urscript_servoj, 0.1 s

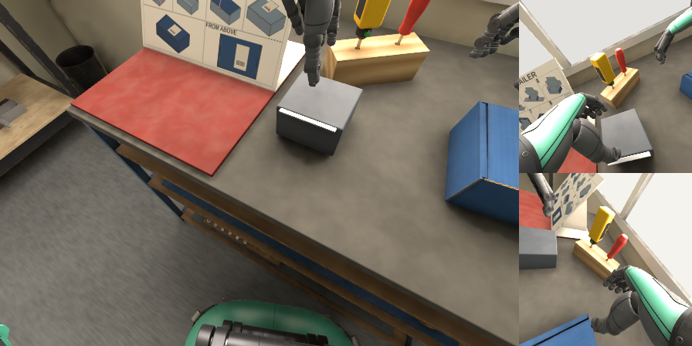R joints 69 68 -30 101 90 -75 0, 576 -299 890, -5 17 -98, 89 46 3, 63, tips 15 8 124, 21 85 125, 4 86 125, -13 86 122, -28 88 110. L joints 115 35 -82 114 67 -74 74, 535 -26 919, 1 -21 -98, -98 21 -5, 73, tips 15 -3 124, 21 -91 125, 4 -90 125, -13 -91 122, -27 -93 108. Torso joints 112. Base. Head 8 41. Camera 214 12 1121, 50 10 -86, 13 -99 -4
servoj([1.1961, 1.1820, -0.5299, 1.7593, 1.5740, -1.3169, -0.0004]) # right
rq_move(89) # right
set_thumb([0.015, 0.008, 0.124]) # right
set_index([0.021, 0.085, 0.125]) # right
set_middle([0.004, 0.086, 0.125]) # right
set_ring([-0.013, 0.086, 0.122]) # right
set_little([-0.028, 0.088, 0.110]) # right
servoj([2.0125, 0.6164, -1.4238, 1.9971, 1.1658, -1.2960, 1.2935]) # left
rq_move(62) # left
set_thumb([0.015, -0.003, 0.124]) # left
set_index([0.021, -0.091, 0.125]) # left
set_middle([0.004, -0.090, 0.125]) # left
set_ring([-0.013, -0.091, 0.122]) # left
set_little([-0.027, -0.093, 0.108]) # left
set_torso([0.112])
set_base([0.000, 0.000, 0.0000])
set_head([0.1394, 0.7203])

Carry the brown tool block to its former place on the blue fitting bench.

servoj([1.2246, 1.1339, -0.5467, 1.7035, 1.5510, -1.3323, 0.0030]) # right
rq_move(71) # right
set_thumb([0.015, 0.003, 0.124]) # right
set_index([0.021, 0.091, 0.125]) # right
set_middle([0.004, 0.091, 0.125]) # right
set_ring([-0.013, 0.091, 0.122]) # right
set_little([-0.028, 0.093, 0.108]) # right
servoj([2.0070, 0.5855, -1.4364, 1.9633, 1.1326, -1.3071, 1.3437]) # left
rq_move(45) # left
set_thumb([0.015, 0.002, 0.124]) # left
set_index([0.021, -0.096, 0.125]) # left
set_middle([0.004, -0.095, 0.125]) # left
set_ring([-0.013, -0.096, 0.122]) # left
set_little([-0.027, -0.097, 0.106]) # left
set_base([0.000, 0.000, -0.0001])
set_head([0.1385, 0.7179])
